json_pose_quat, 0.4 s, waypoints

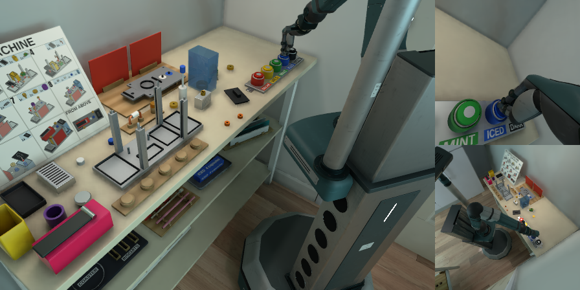R 560 -28 900, 2 0 -100, 100 -9 2, 0, tips 16 49 118, 26 49 125, 5 44 123. Base. Camera -496 670 1471, 69 -29 -66, -33 -94 7
{"arm": {"position": [0.560, -0.028, 0.900], "rotation": [0.007, 0.737, 0.675, 0.009], "gripper": 0.000, "thumb": [0.016, 0.049, 0.118], "index": [0.026, 0.049, 0.125], "middle": [0.005, 0.044, 0.123]}, "base": [0.000, 0.000, 0.000]}

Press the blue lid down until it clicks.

{"arm": {"position": [0.561, -0.028, 0.903], "rotation": [0.000, 0.738, 0.675, 0.002], "thumb": [0.013, 0.040, 0.120], "index": [0.028, 0.053, 0.126], "middle": [0.004, 0.051, 0.126]}}
